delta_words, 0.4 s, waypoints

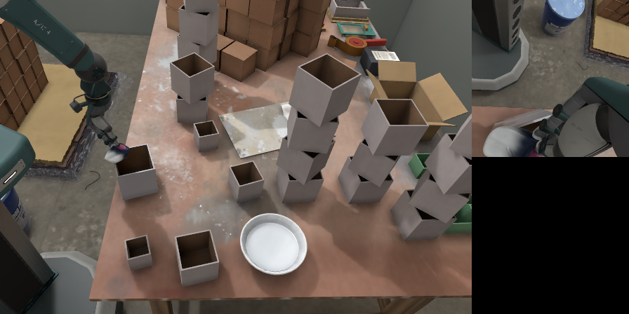R -293 747 700, 49 80 -35, -65 60 46, 0, tips 12 36 124, 23 45 124, 5 49 126. Base. Camera 1709, 6 74 67, 100 -8 0

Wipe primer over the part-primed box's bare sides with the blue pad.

R left 40 ccw 30t505517494i496492497m500493496 B500500500
